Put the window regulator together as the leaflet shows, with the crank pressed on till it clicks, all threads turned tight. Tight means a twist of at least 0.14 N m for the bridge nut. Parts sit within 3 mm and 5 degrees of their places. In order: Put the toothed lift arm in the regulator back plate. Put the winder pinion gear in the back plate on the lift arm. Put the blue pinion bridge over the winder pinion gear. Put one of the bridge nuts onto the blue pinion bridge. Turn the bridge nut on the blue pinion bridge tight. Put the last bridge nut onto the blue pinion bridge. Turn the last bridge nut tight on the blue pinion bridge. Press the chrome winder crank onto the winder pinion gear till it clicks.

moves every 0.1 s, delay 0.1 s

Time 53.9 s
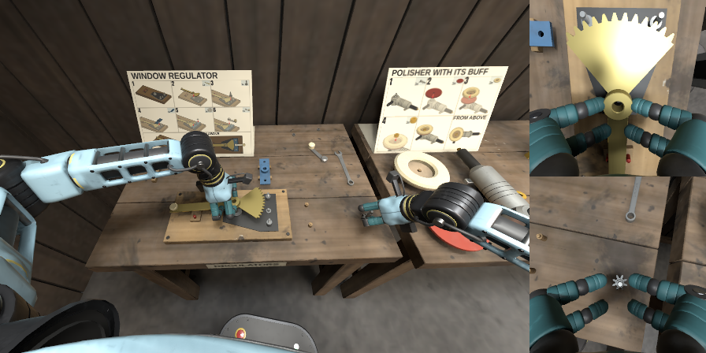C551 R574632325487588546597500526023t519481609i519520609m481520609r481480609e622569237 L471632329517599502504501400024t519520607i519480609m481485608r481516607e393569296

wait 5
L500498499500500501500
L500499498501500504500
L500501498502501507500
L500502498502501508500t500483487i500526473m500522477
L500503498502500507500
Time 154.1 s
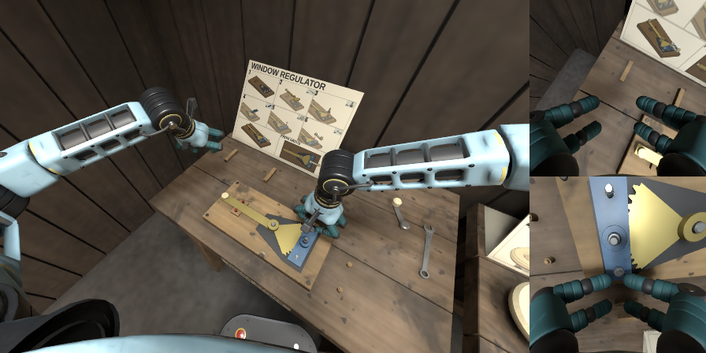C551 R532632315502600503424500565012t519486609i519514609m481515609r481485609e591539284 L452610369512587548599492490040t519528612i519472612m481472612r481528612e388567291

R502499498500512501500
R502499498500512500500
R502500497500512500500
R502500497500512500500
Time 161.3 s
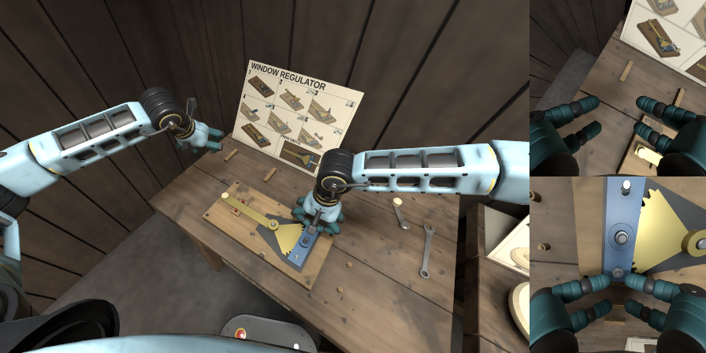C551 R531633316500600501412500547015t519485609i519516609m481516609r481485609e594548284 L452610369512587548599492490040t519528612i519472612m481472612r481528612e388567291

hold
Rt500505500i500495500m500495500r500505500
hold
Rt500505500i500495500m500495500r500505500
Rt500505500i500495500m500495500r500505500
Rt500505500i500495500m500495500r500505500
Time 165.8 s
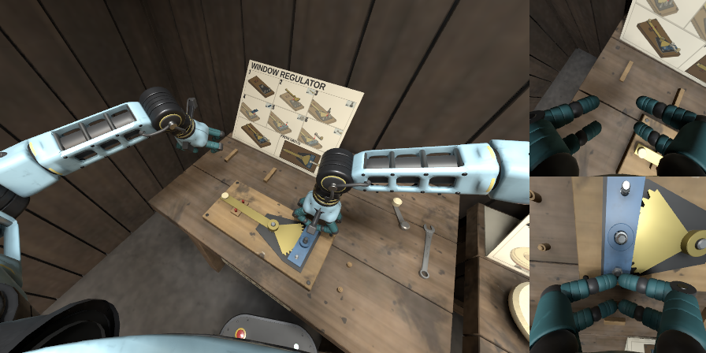C551 R531633316500600501412500547000t519493609i519508609m481507609r481492609e594548284 L452610369512587548599492490040t519528612i519472612m481472612r481528612e388567291

Rt500507494i500489491m500489491r500511491
Rt500504497i500493495m500494495r500507495
Rt500501500i500497499m500497499r500503499
Ri500498499m500498499r500502499
Rt500500499i500498498m500498498r500502498
Rm500498498r500502498
hold
Ri500498498m500498498r500502498
hold
Rm500499498
hold
Rr500501498
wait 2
Rt500500499i500499498
hold
Rr500502499
Rt500501500
hold
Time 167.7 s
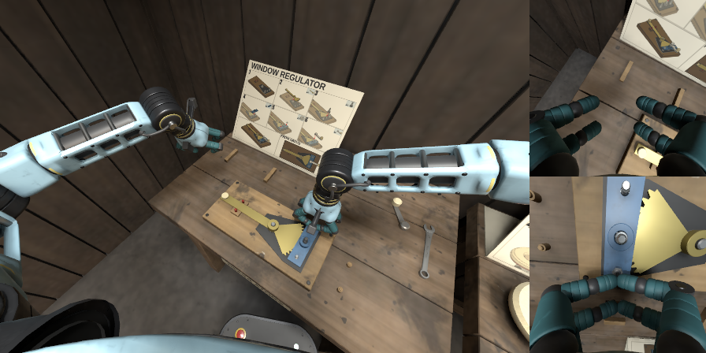C551 R531633316500600501412500547000t519493608i519507608m481507608r481493608e594548284 L452610369512587548599492490040t519528612i519472612m481472612r481528612e388567291

hold
Rt500499500i500499499m500499499r500501499
Rt500496500i500503500m500504500r500496500
Rt500492501i500508501m500508501r500492501
Rt500492501i500509501m500509501r500491501
hold
Rt500498500m500503500r500497500
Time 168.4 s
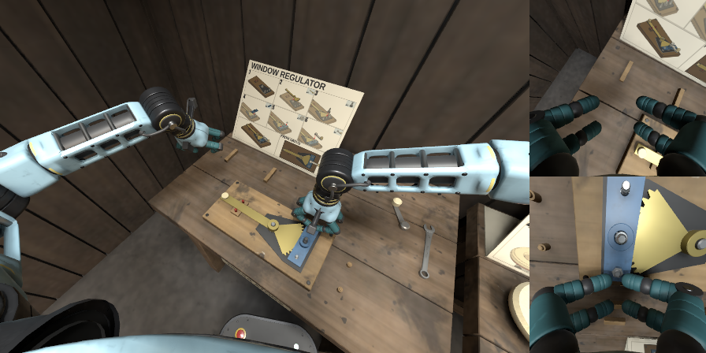C551 R531633316500600501412500547012t519485609i519513609m481514609r481486609e594548284 L452610369512587548599492490040t519528612i519472612m481472612r481528612e388567291

Ri500501500
hold
hold
Rt500501500i500499500m500499500r500501500
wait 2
Rt500505500i500495500m500495500r500505500
Ri500495500
Rt500505500i500495500m500495500r500505500
Rt500505500i500495500m500495500r500505500
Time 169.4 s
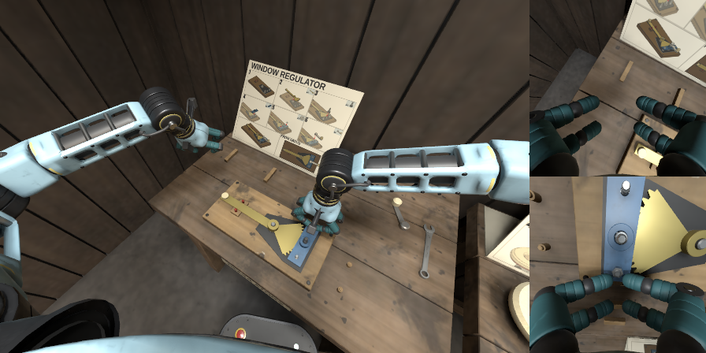C551 R531633316500600501412500547007t519488609i519512609m481512609r481488609e594548284 L452610369512587548599492490040t519528612i519472612m481472612r481528612e388567291

Rt500505500i500495500m500495500r500505500
Rt500505500i500495500m500495500r500505500
Rt500502499i500497498m500497498r500503498
Rt500504497i500493495m500494496r500506496
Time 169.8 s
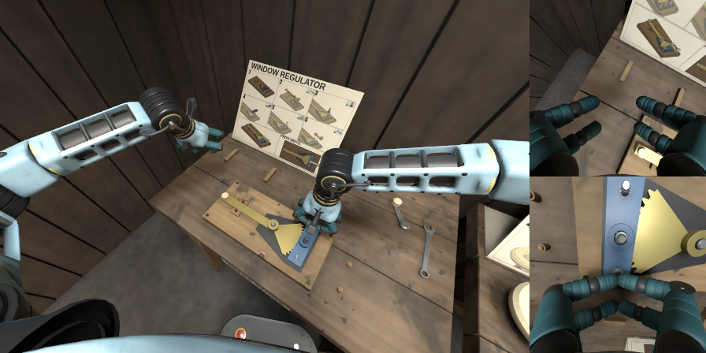C551 R531633316500600501412500547000t519494610i519507610m481507609r481493609e594548284 L452610369512587548599492490040t519528612i519472612m481472612r481528612e388567291

Rt500502498i500496497m500497498r500503498
Rt500502499i500497498
hold
Rt500501499
Ri500498498m500498498r500502498
hold
Rt500501499
hold
hold
Rm500499499
Ri500498499r500501499
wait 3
Rt500500499i500499498
Rr500502499
Rm500498499
hold
hold
Ri500499500m500499499r500501499
Rt500496501i500503501m500503500r500497500
Rt500492501i500508501m500508500r500492500
Rt500491501i500509501m500508501r500492501
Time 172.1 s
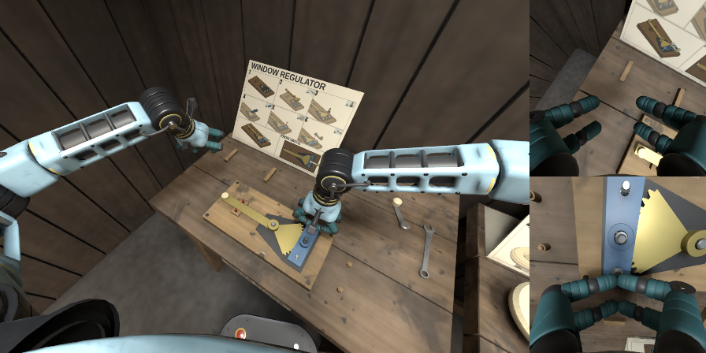C551 R531633316500600501412500547000t519491609i519508609m481508609r481492609e594548284 L452610369512587548599492490040t519528612i519472612m481472612r481528612e388567291

Rt500494500i500506500m500506500r500494500
Rt500498500m500503500r500497500
hold
hold
Rt500501500
Ri500499500
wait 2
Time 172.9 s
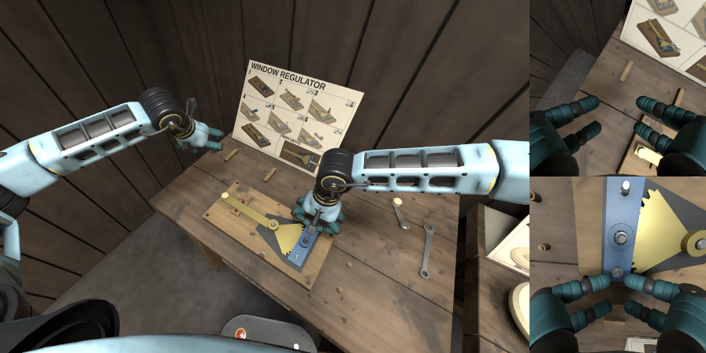C551 R531633316500600501412500547013t519485609i519515609m481515609r481485609e594548284 L452610369512587548599492490040t519528612i519472612m481472612r481528612e388567291

R501500498500504500500
R502500498500507500500
R502500498500510500500
R502499498500510500500
R502499498500510500500
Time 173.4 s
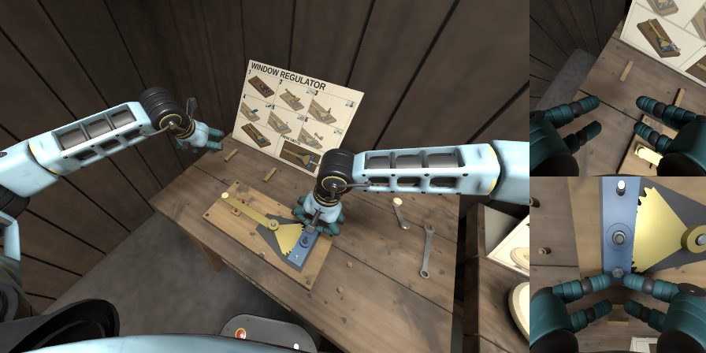C551 R531633315500600500415500553013t519485609i519514609m481515609r481485609e594548284 L452610369512587548599492490040t519528612i519472612m481472612r481528612e388567291

R502499498500510500500
R502500498500510500500
R501500498500509500500
R501500498500506500500
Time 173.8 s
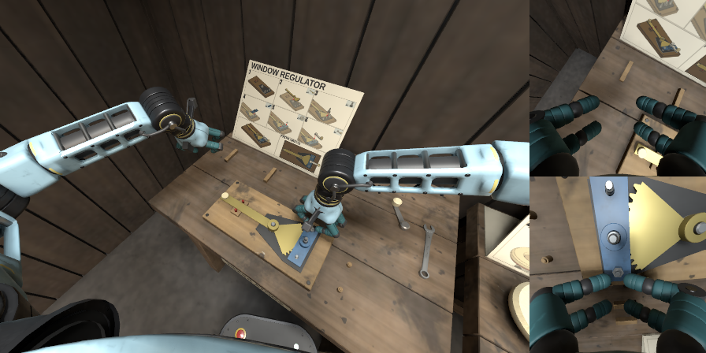C551 R532633315500600500423500564013t519485609i519514609m481515609r481485609e595548283 L452610369512587548599492490040t519528612i519472613m481472612r481528612e388567291

hold
hold
hold
R501499498500505500500
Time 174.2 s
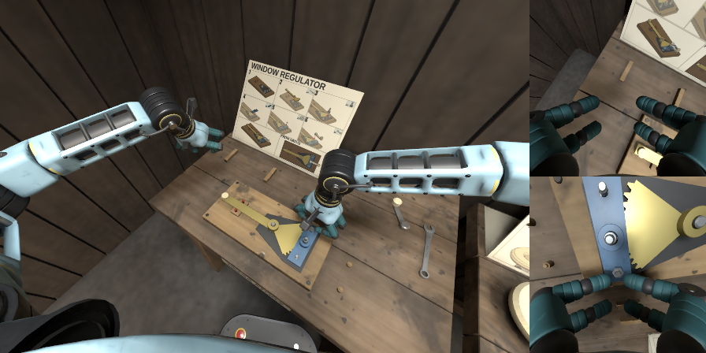C551 R532633315501600500426500567013t519485609i519514609m481515609r481485609e595548283 L452610369512587548599492490040t519528612i519472612m481472612r481528612e388567291

R501499498500509500500
R501500498500512501500
R502500498501512501500
R502500497501512500500
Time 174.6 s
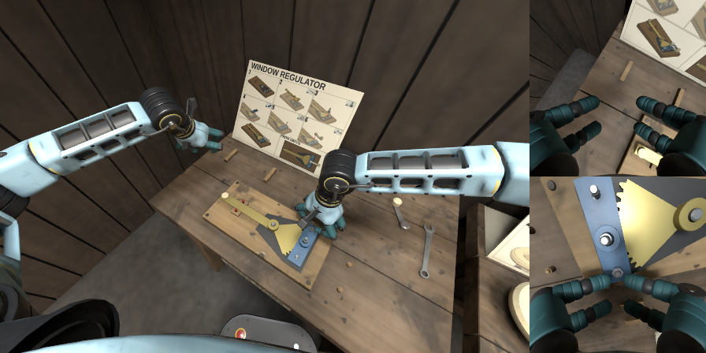C551 R532633315500600500433500574013t519485609i519514609m481515609r481485609e595548283 L452610369512587548599492490040t519528612i519472612m481472612r481528612e389567291

R502499497500512500500
R502499498500512500500
R502500498500512500500
R502500497500512500500
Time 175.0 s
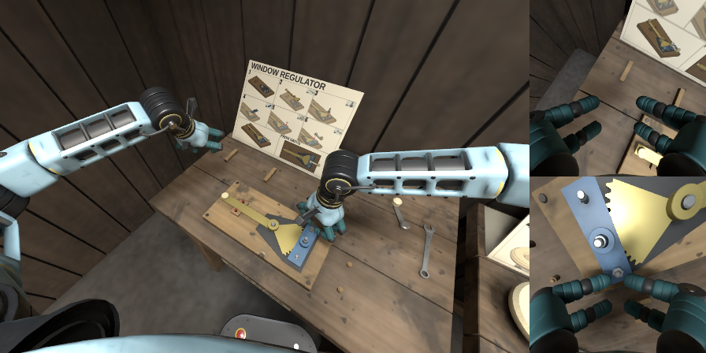C551 R533633314500600500447500585013t519485609i519514609m481515609r481485609e596548282 L452610369512587548599492490040t519528612i519472612m481472612r481528612e388567291

R501500497500512500500e499496500
R501499497500512500500
R501499497500512500500
R501500497500512500500
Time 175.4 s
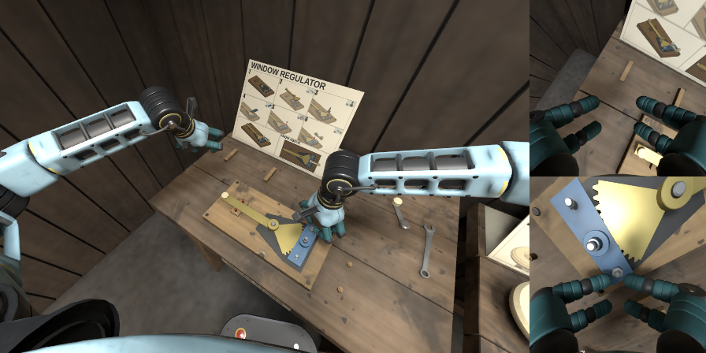C551 R533632314500600500458500591013t519485609i519514609m481515609r481485609e596547282 L452610369512587548599492490040t519528612i519472612m481472612r481528612e388566291

R501500497500512500500
R501500497500512500500
R501499497500511500500
R501499498500508500500
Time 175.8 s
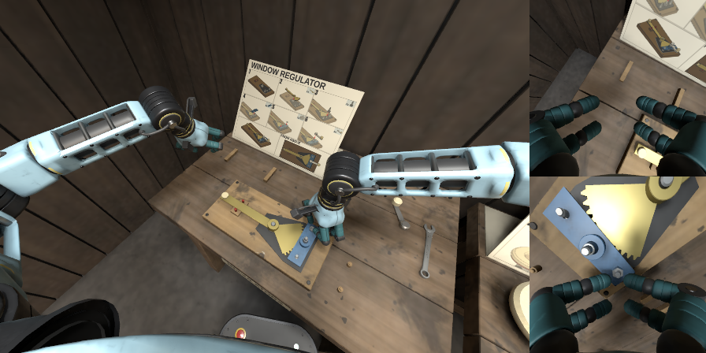C551 R533632313500600500472500596013t519485609i519514609m481515609r481485609e596547282 L452610369512587548599492490040t519528612i519472612m481472612r481528612e388566291

hold
R501500499
hold
hold
R500500498500504500500
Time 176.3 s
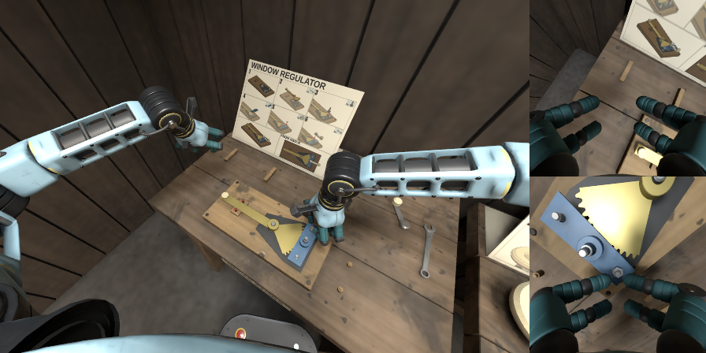C551 R533632313500600500477500597013t519485609i519514609m481515609r481485609e596547282 L452610369512587548599492490040t519528612i519472612m481472612r481528612e388566291

R501499497500508500500
R501499497500511500500
R501499497501512500500
R500500497501512500500
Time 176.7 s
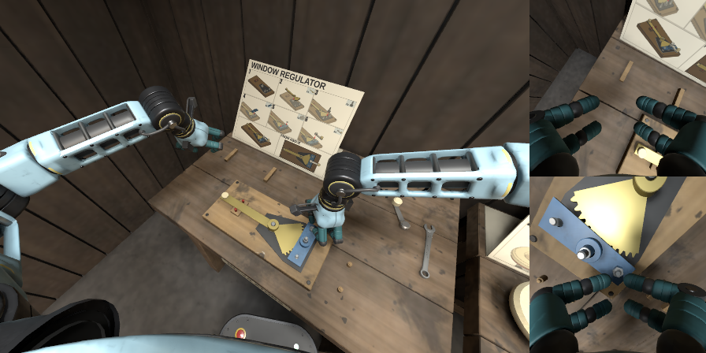C551 R534632312500600500487500599013t519485609i519514609m481515609r481485609e597547282 L452610369512587548599492490040t519528612i519472612m481472612r481528612e388566291

R500500497500512500500
R500500497500511501500
R500500497500511501500
R501500497500512500500
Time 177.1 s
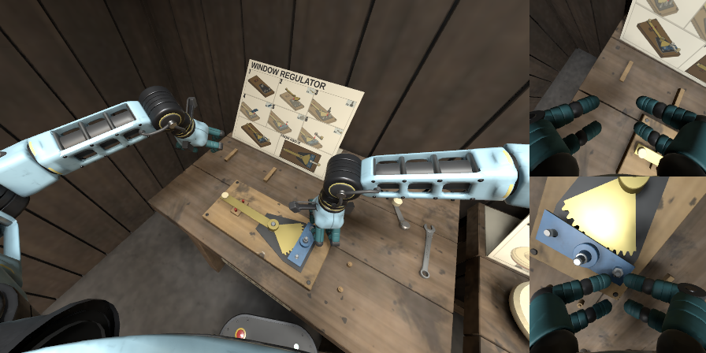C551 R533632311500600500501500600013t519485609i519514609m481515609r481485609e597547282 L452610369512587548599492490040t519528612i519472612m481472612r481528612e388566291

R501500497500512500500
R500499497500512500500
R500499497500511500500
R500499498500508500500
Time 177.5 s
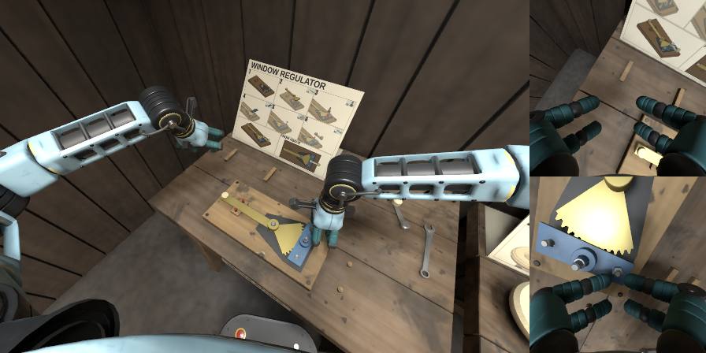C551 R533632311500600500516500599013t519485609i519514609m481515609r481485609e597547281 L452610369512587548599492490040t519528612i519472612m481472612r481528612e388566291

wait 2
R501500499
hold
Rt500499500i500501500
hold
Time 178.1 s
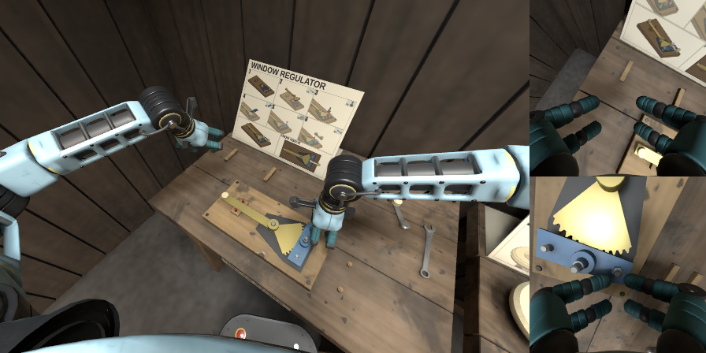C551 R533632311500600500521500598013t519485609i519514609m481515609r481485609e597547281 L452610369512587548599492490040t519528612i519472612m481472612r481528612e388566291

hold
Ri500501500
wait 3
R500497499
R500494499
R500492499
R501493499500498500500
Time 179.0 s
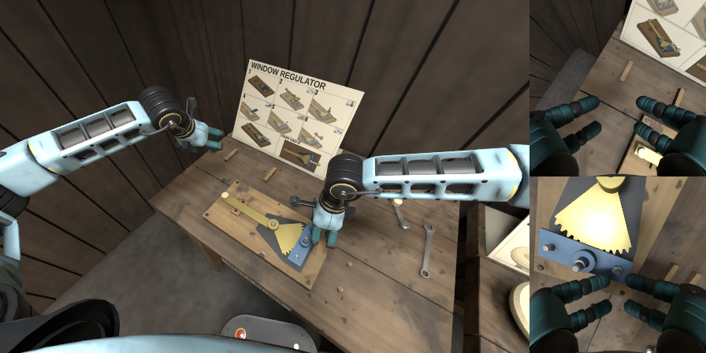C551 R533631311500600500521500598015t519484609i519516609m481515609r481485609e598547281 L452610369512587548599492490040t519528612i519472612m481472612r481528612e388566291

R501501501500488500500
R501508503500476500500
R501509506500462500500e494503505
R500504507500452500500
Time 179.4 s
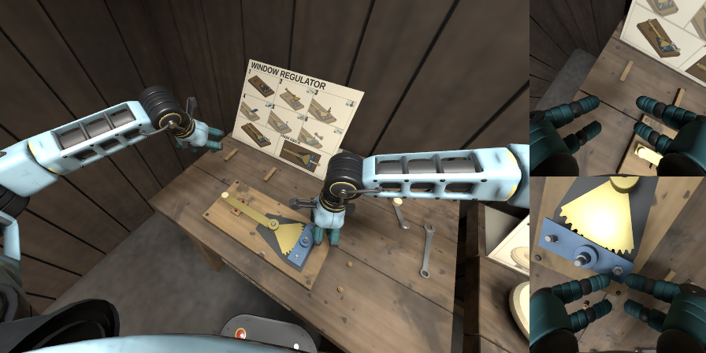C551 R534632312500600500496500600015t519484609i519516609m481515609r481485609e597547281 L452610369512587548599492490040t519528612i519472612m481472612r481528612e388566291

R498500507500445500500
R496499507500443500500
R495499506500444500500
R495499505500447500500
